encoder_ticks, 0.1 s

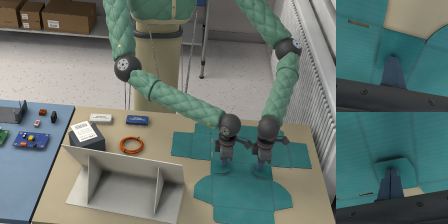R joints 54 -4 -67 55 48 -87 -29, 849 210 873, 0 1 -100, 99 -15 0, 0. L joints 47 38 -56 75 57 -85 -71, 874 355 874, 1 0 -100, 99 -15 1, 0. Torso joints 885. Base. Camera 2065 -179 2147, -77 9 -63, 9 100 4
2667,2007,1286,2679,2589,1060,1721,0,2587,2484,1410,2898,2698,1082,1241,0,885,0,0,2048

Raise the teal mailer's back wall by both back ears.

2668,2007,1283,2671,2587,1065,1711,15,2586,2479,1409,2891,2699,1082,1245,1,885,0,0,2048
